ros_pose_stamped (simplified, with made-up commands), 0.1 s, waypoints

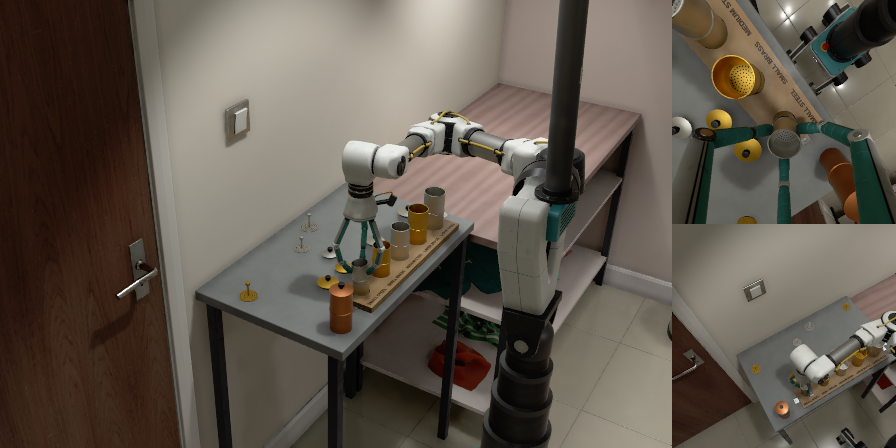R 441 -3 86, -3 2 -100, -33 94 3, 36, tips 0 -23 197, 22 13 198, -22 13 198. Base. Camera -365 1523 1223, 43 -75 -51, -87 -50 0
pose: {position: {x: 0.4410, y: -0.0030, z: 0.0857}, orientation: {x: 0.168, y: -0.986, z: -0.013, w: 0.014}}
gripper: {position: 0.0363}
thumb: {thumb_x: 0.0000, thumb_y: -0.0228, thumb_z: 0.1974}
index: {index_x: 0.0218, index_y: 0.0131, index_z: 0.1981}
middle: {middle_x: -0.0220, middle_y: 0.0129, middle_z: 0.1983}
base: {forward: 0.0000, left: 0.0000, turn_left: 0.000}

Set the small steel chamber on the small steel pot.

pose: {position: {x: 0.4410, y: -0.0030, z: 0.0817}, orientation: {x: 0.169, y: -0.986, z: -0.005, w: -0.007}}
gripper: {position: 0.0218}
thumb: {thumb_x: 0.0000, thumb_y: 0.0052, thumb_z: 0.1875}
index: {index_x: -0.0190, index_y: -0.0083, index_z: 0.1792}
middle: {middle_x: 0.0182, middle_y: -0.0099, middle_z: 0.1793}
base: {forward: -0.0006, left: -0.0004, turn_left: 0.000}
